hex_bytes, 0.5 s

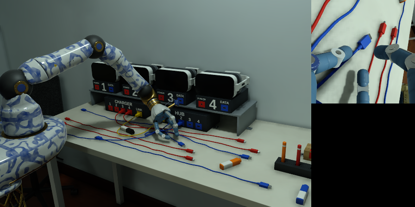R 40 574 1252, 46 58 -68, -54 -42 -73, 35, tips 0 -25 146, 22 13 146, -22 13 147. Base. Camera 612, -2 33 94, 100 6 0

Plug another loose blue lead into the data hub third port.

8B0869A1C86E83A76BC0B800800800800800800800800800800800800
